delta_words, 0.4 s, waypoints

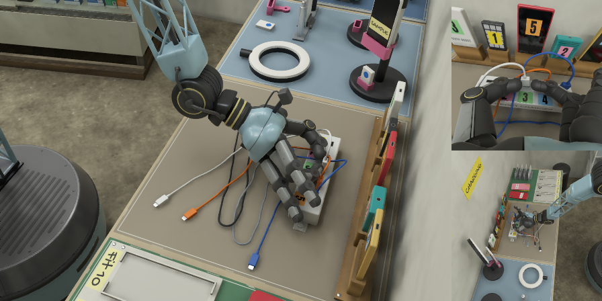R 183 665 582, 86 41 -30, -31 -5 -95, 15, tips 0 -21 158, 30 125 157, 0 18 160, -30 122 159. Camera 721, 0 73 68, 100 1 0

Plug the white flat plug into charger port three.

R up 1 tipaway 1 ccw 1 close 1t500501500i500500500m500499500r500504497
